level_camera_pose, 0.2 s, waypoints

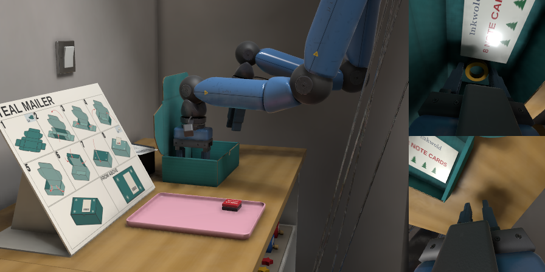R 92 294 1587, -17 98 5, -39 -12 91, 26. L -29 381 1364, -1 100 -1, 95 0 -30, 57. Camera 401, 0 20 98, 100 0 0
R523573647483598505461488591026 L493595591499600499595500470057

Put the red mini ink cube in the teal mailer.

L493589591
